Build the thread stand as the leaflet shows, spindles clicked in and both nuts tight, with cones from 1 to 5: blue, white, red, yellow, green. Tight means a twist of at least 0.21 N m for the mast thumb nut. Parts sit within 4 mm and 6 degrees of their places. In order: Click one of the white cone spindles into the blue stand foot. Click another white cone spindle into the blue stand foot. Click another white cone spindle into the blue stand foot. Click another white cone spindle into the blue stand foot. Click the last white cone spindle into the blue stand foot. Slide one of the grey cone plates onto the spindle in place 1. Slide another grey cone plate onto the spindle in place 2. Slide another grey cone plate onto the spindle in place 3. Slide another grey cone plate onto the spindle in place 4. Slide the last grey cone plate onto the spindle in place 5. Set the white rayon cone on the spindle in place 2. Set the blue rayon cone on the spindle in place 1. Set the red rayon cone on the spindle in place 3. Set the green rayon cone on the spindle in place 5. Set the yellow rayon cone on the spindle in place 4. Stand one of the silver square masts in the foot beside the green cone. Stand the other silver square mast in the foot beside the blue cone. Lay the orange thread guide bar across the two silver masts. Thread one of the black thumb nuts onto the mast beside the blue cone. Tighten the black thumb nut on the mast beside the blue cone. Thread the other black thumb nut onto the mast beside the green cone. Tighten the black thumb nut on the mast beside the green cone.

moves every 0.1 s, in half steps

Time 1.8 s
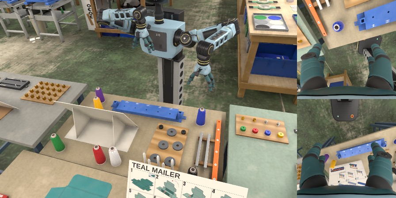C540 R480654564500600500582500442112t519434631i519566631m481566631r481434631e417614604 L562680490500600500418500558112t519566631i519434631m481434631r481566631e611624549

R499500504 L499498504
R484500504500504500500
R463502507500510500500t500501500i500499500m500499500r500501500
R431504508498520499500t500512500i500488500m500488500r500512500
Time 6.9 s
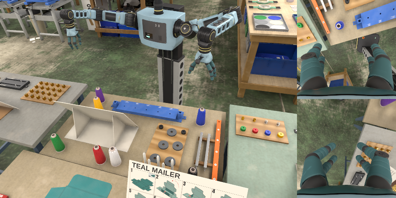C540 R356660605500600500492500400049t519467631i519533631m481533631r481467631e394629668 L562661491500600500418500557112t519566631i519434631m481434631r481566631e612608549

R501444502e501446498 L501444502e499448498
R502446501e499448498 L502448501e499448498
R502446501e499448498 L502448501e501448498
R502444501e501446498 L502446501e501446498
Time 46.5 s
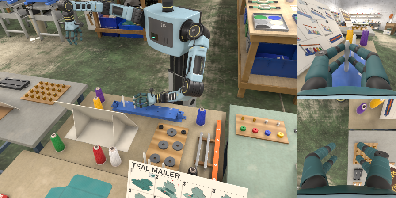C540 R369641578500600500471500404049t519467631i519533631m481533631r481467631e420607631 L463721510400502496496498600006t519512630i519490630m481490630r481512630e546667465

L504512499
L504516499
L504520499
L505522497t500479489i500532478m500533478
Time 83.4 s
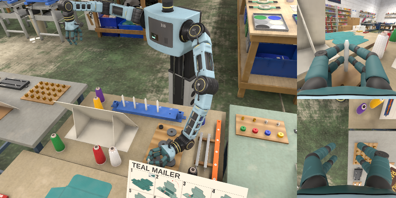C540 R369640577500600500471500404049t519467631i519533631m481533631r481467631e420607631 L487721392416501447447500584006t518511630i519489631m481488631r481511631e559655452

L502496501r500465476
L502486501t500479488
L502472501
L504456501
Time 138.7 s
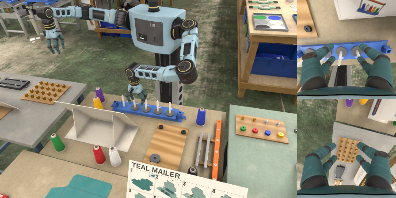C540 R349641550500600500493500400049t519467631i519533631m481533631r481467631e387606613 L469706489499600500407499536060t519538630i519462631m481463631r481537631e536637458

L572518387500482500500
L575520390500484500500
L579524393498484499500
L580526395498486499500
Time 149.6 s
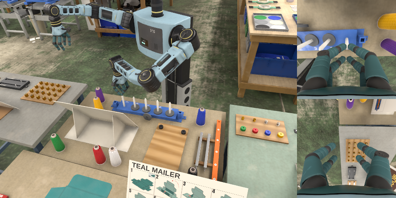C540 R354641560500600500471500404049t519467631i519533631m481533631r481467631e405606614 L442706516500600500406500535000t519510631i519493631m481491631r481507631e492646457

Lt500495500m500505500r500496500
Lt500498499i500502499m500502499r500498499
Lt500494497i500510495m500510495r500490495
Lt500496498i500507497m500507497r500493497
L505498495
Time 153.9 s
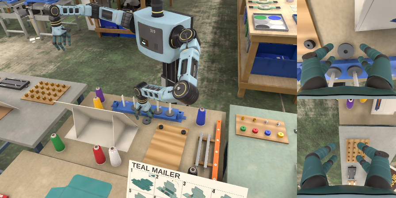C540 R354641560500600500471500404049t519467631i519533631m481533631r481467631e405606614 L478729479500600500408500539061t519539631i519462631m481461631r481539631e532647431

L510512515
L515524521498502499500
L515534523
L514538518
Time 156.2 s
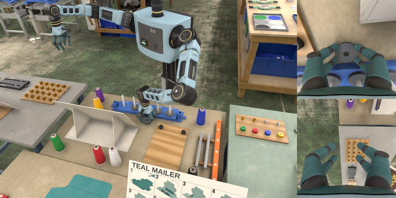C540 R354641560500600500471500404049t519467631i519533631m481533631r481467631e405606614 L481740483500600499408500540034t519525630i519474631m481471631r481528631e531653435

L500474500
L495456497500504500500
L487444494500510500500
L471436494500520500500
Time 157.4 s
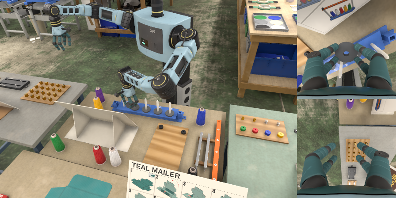C540 R354641560500600500471500404049t519467631i519533631m481533631r481467631e405606614 L455710494500600500439500579034t519525630i519474631m481471631r481528631e508641437

L437450587500544500500
L442458592499542502500
L450468592499540502500
L462484581501534502500
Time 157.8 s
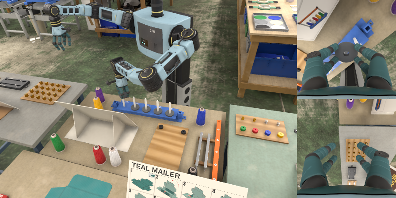C540 R354641560500600500471500404049t519467631i519533631m481533631r481467631e405606614 L445703509500600500461500592034t519525630i519474631m481471631r481528631e494638449

L473500563501526502500
L486514538
L495518517499506502500
L501514504500502500500
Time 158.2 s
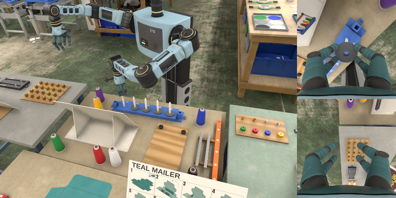C540 R354641560500600500471500404049t519467631i519533631m481533631r481467631e405606614 L442706516500600500470500595034t519525630i519474631m481471631r481528631e489639456

hold
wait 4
L504498499
hold
hold
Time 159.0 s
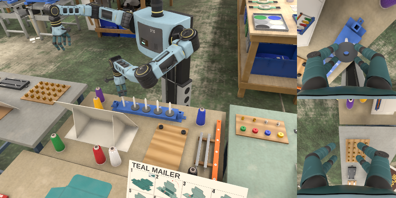C540 R354641560500600500471500404049t519467631i519533631m481533631r481467631e405606614 L442706516500600500470500595034t519525630i519474631m481471631r481528631e488639456

L504500499
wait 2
L502502499
L502508501
L500514500
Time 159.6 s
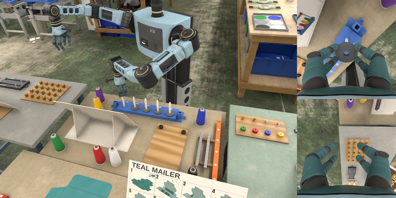C540 R354641560500600500471500404049t519467631i519533631m481533631r481467631e405606614 L442707516500600500470500595034t519525630i519474631m481471631r481528631e489639456

L500522500
L502534501
L502548499
L502566499t499490498i501519495m501518496r501482496
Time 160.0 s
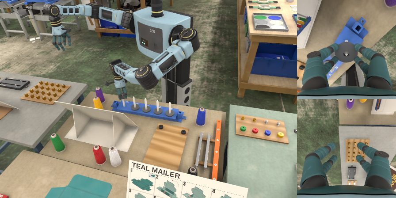C540 R354641560500600500471500404049t519467631i519533631m481533631r481467631e405606614 L442714516501600500470500595034t519525630i519474631m481471631r481528631e489641458

L502580499i501519495m501518496r501482496
L502586501i501518495m501518496r501482496
L504582501i501518494m501517496r501482495
L504564501i501518494m501517496r501482495
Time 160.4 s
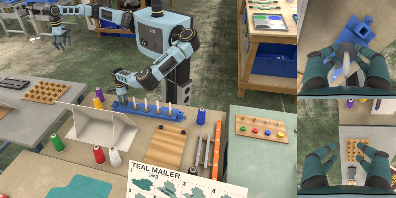C540 R354641560500600500471500404049t519467631i519533631m481533631r481467631e405606614 L442728516501600500470500595034t519525631i519475631m481472631r481528631e490647462

L504544501t499492498i501513496m501513497r501486496
Lt500497499i500505499m500504499r500495499
L502508499t500501500i500499500m500499500r500501500
Lt500503500i500497500m500497500r500503500
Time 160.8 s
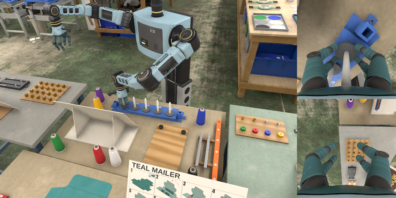C540 R354641560500600500471500404049t519467631i519533631m481533631r481467631e405606614 L442732516500600500470500595037t519527631i519473631m481470631r481530631e490650464

Lt500505500i500495500m500495500r500505500
Lt500510500i500490500m500491500r500509500
Lm500493500r500507500
Lt500505500i500495500m500497500r500503500
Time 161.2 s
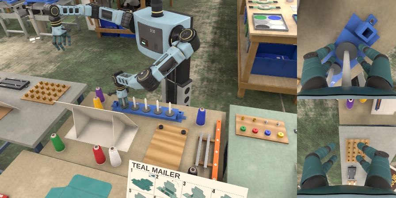C540 R354641560500600500471500404049t519467631i519533631m481533631r481467631e405606614 L442732516500600500470500595055t519536631i519465631m481463631r481537631e490650464

hold
Lm500501500r500499500
L504496501
L504478501
L502456501
L502428499
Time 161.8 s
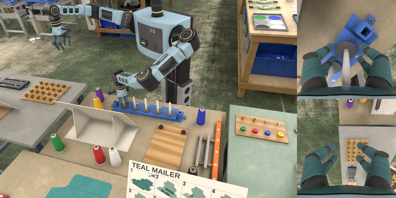C540 R354641560500600500471500404049t519467631i519533631m481533631r481467631e405606614 L442729516500600500470500595056t519536631i519464631m481463631r481537631e490648462

L502408499
L503396497
L500394492i500501500
L496398476t500496500i500506500m500506500r500494500
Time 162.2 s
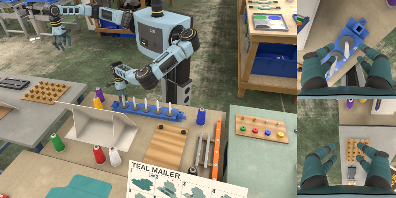C540 R354641560500600500471500404049t519467631i519533631m481533631r481467631e405606614 L442713516499600500470500595056t519536631i519464631m481463631r481536631e489641457

L492402454t500498500i500502500m500503500r500498500
L485406432t500495500i500507499m500507499r500493499
L480412412t500500501i500499500m500499500r500501500
L477416401500500500500t500501500m500499500r500501500
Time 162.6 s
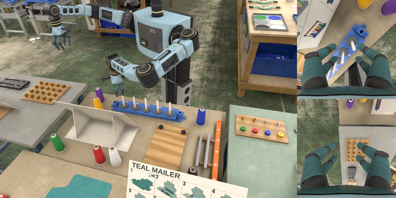C540 R354641560500600500471500404049t519467631i519533631m481533631r481467631e405606614 L439696506500600500470500595047t519532631i519469631m481468630r481532631e491633449

L479420395
L480422391e530466456
L480426389
L483430388
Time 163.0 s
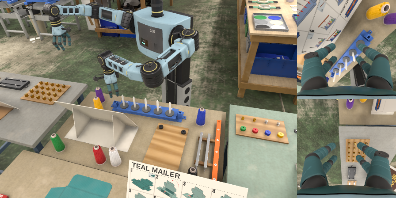C540 R354641560500600500471500404049t519467631i519533631m481533631r481467631e405606614 L435683487499600501470499595052t519534631i519466631m481466631r481534631e497626440

L483434386
L484440382
L487446378
L488452377
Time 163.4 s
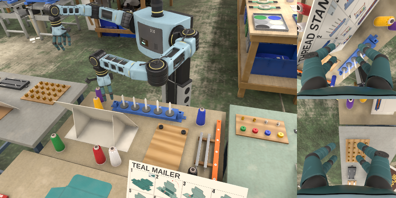C540 R354641560500600500471500404049t519467631i519533631m481533631r481467631e405606614 L432672467500600501470499595052t519534631i519466631m481466631r481534631e502621435

L491462373
L493472372
L498486369
L503506372
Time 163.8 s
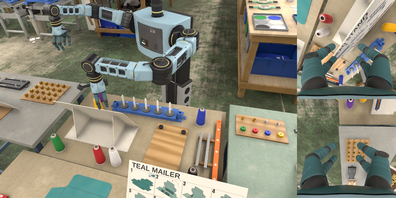C540 R354641560500600500471500404049t519467631i519533631m481533631r481467631e405606614 L430667445500600501470499595052t519534631i519466631m481466631r481534631e506617432

L509526374
L517550384
L522568394
L528588410
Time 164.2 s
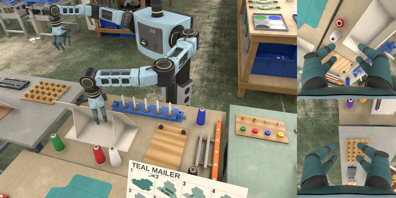C540 R354641560500600500471500404049t519467631i519533631m481533631r481467631e405606614 L432674424500600501470499595052t519534631i519466631m481466631r481534631e508619431

L532602426
L535612441
L535614456
L529604469
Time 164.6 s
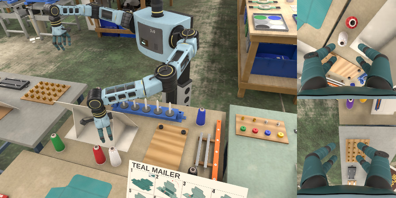C540 R354640560500600500471500404049t519467631i519533631m481533631r481467631e405606614 L437692412500600501470499595052t519534631i519466631m481466631r481534631e511626431

L522588481
L515564492
L509544498
L506524502
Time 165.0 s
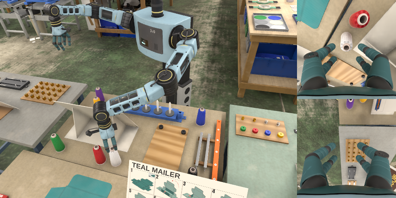C540 R354641560500600500471500404049t519467631i519533631m481533631r481467631e405606614 L439705410500600501470499595052t519534631i519466631m481466631r481534631e511632432

hold
hold
hold
L502510499
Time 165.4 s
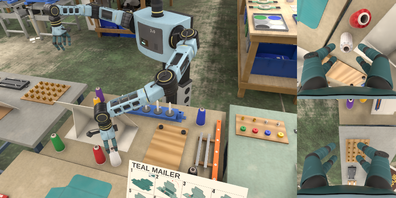C540 R354641560500600500471500404049t519467631i519533631m481533631r481467631e405606614 L439706410500600500470500595052t519534631i519466631m481466631r481534631e511632432

L502524499
L502542501
L502554501
L504560501
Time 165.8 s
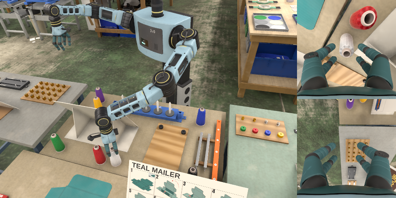C540 R354641560500600500471500404049t519467631i519533631m481533631r481467631e405606614 L439713410500600501470499595052t519534631i519466631m481466631r481534631e509635434

L504558501
L504546501
L504532501t500495500i500505500m500505500r500495500
hold
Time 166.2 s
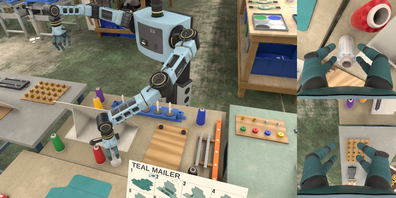C540 R354641560500600500471500404049t519467631i519533631m481533631r481467631e405606614 L439721410500600501470499595048t519532631i519468631m481468631r481532631e506639438

Li500505500r500495500
L504500501t500495500i500505500m500505500r500495500
Lt500495500i500505500m500505500r500495500
Li500505500r500495500
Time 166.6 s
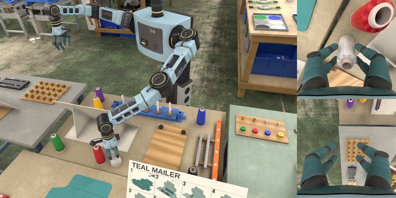C540 R354641560500600500471500404049t519467631i519533631m481533631r481467631e405606614 L439722410500600500470500595036t519526631i519474631m481473631r481527631e505639438

Lt500496500i500505500m500504500r500495500
Lt500496500i500505500m500504500r500495500
Lt500496500i500505500m500504500r500495500
Lt500496500i500505500m500504500r500501500
Lt500496500i500501500m500499500r500501500
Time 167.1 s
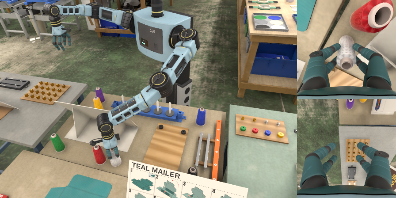C540 R354641560500600500471500404049t519467631i519533631m481533631r481467631e405606614 L439722410500600500470500595026t519521631i519479631m481477631r481524632e505639438

Lt500496500m500499500
Lt500497499i500508498m500507498r500490498
L504498501500502500500t500492497i500518494m500517495r500482495
Lt500490496i500521492m500520493r500480493
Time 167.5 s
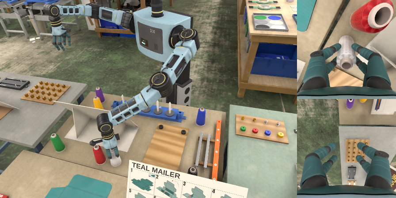C540 R354641560500600500471500404049t519467631i519533631m481533631r481467631e405606614 L439722410500600500470500595022t519519631i519481631m481478631r481522631e505639438

Lt500488495i500521491m500520492r500479492
Lm500519493
L504498501m500519493r500479492
Li500521491m500520493r500478492
Lt499488496m500521492r500478491
Lr500477491
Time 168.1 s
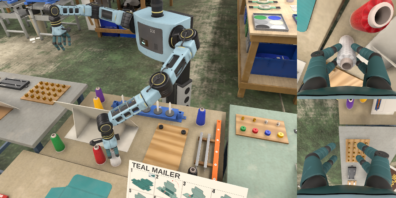C540 R354641560500600500471500404049t519467631i519533631m481533631r481467631e405606614 L439722410500600500471500596019t519518630i519482631m481480630r481522631e505639438

Li500522490
Lt499487495i500523490m500522491r500476490
Lm500523491
Li500524489m500523490
Lt500486495m500524490r500475490
Lt500486494r500474489
Lt499485494i500525488m500525489
Lt499485494r500473488
Li500526487m500526489
Lm500526488r500472488
L504492501t499484494i500527487
L506484502
